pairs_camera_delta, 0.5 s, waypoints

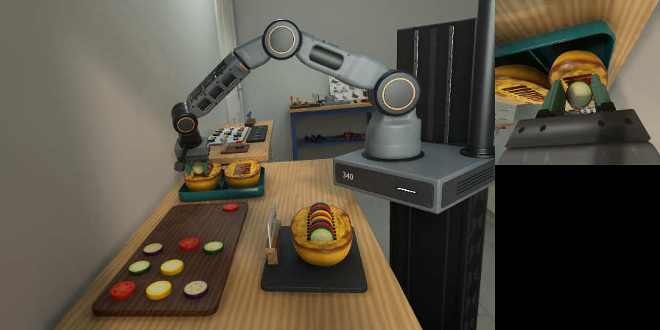R -157 10 1151, 11 76 65, -99 6 10, 44. Base. Camera 1253, -10 -96 -27

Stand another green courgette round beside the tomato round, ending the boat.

position x=+1 y=+13 z=+8 rotation rx=-6.1 ry=+0.5 rz=+0.6 grip=-2 | base forward=+0 left=+0 turn_left=+0.0
